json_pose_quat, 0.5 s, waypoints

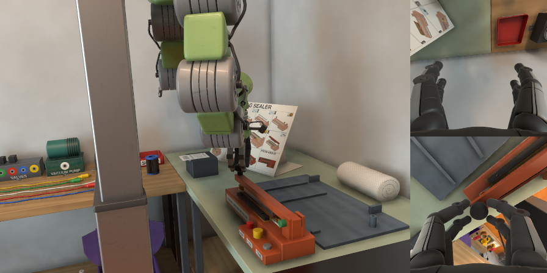R 262 155 131, 0 0 -100, -57 -82 0, 29, tips 18 -23 147, 18 22 146, -18 23 147, -18 -23 146. L 184 770 329, 5 25 -97, -99 12 -2, 126, tips 18 74 147, 18 -74 147, -18 -74 147, -18 74 147. Base. Camera -116 -852 472, 25 94 -22, 96 -27 -6
{"right": {"position": [0.262, 0.155, 0.131], "rotation": [0.001, 0.955, -0.297, -0.001], "gripper": 0.029, "thumb": [0.018, -0.023, 0.147], "index": [0.018, 0.022, 0.146], "middle": [-0.018, 0.023, 0.147], "ring": [-0.018, -0.023, 0.146]}, "left": {"position": [0.184, 0.770, 0.329], "rotation": [0.102, -0.657, 0.743, 0.080], "gripper": 0.126, "thumb": [0.018, 0.074, 0.147], "index": [0.018, -0.074, 0.147], "middle": [-0.018, -0.074, 0.147], "ring": [-0.018, 0.074, 0.147]}, "base": [0.000, 0.000, 0.000]}

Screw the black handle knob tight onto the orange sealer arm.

{"right": {"position": [0.262, 0.155, 0.132], "rotation": [0.001, 0.988, 0.156, -0.001], "gripper": 0.030, "thumb": [0.019, -0.022, 0.146], "index": [0.018, 0.023, 0.146], "middle": [-0.018, 0.022, 0.146], "ring": [-0.018, -0.022, 0.146]}}
